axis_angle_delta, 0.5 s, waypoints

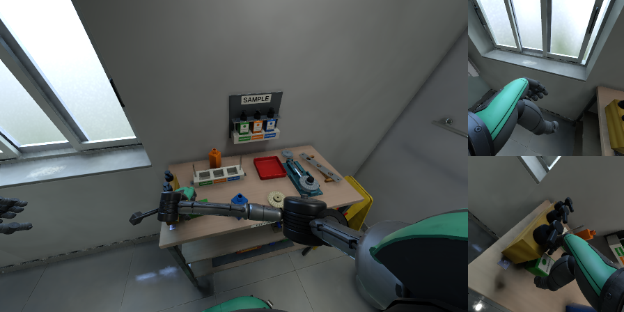R 462 51 50, 1 -17 -98, 100 3 1, 58, tips 15 10 124, 23 83 126, 6 83 125, -10 40 66, -22 39 60. L 417 396 253, 34 -47 -82, -82 -57 -1, 64, tips 15 -7 125, 21 -86 125, 4 -86 126, -13 -87 121, -27 -86 109. Base. Camera 102 -24 600, 72 -22 -65, -28 -96 1

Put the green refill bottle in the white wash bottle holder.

right position: 0.1 -0.2 -1.8; rotation: 0.56 -0.78 -0.27 0.1; gripper: 5.6; thumb: 0.0 0.2 0.0; index: 0.0 -0.1 0.0; middle: 0.0 -0.1 0.0; ring: 0.0 0.0 0.0; little: 0.1 0.0 -0.1
left position: 0.0 -0.1 0.1; gripper: 6.4; index: 0.0 0.0 0.0; middle: 0.0 0.0 0.0; ring: 0.0 0.0 0.0; little: 0.0 0.0 0.0
base: 0.0 -0.1 0.0
